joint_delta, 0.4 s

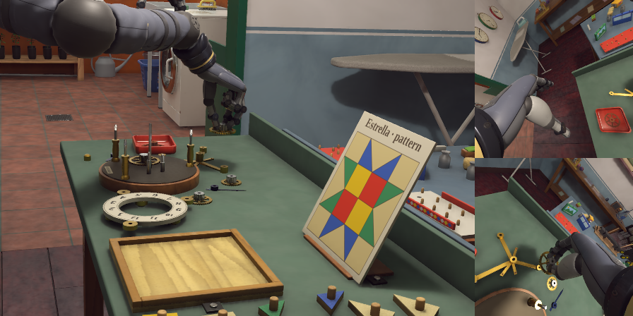R joints 68 57 -77 94 50 -59 50, 623 -319 908, 2 0 -100, 100 -8 2, 9, tips 15 35 124, 25 59 126, 5 60 126, -10 42 56, -22 42 51. L joints 84 6 -61 77 43 -98 57, 630 -25 1109, 0 0 -100, -100 0 0, 96, tips 15 12 123, 21 -106 124, 4 -106 125, -13 -107 122, -28 -104 102. Torso joints 695. Base. Camera -136 -1465 1230, 55 79 -28, 83 -56 5

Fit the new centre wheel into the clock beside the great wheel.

R490657515703579543392491t502515495i498491497m500493497r500500500l501500500 L500500500501500500501500 B500500500
